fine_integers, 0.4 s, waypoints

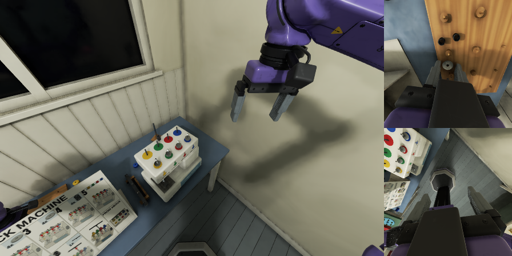R 389 -169 1267, 0 0 -100, 0 -100 0, 94. L 268 706 754, 0 0 -100, 90 43 0, 36. Base. Camera 133 -2 1466, 73 -2 -68, -3 -100 0
38903,-16908,126736,-31404,-17,-19,9400,26779,70629,75369,16809,26519,-27,3638,0,0,0

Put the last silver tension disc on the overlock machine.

38970,-16882,126765,-31402,-13,-22,9400,26872,70634,74303,16805,26509,16,3638,4,2,-3
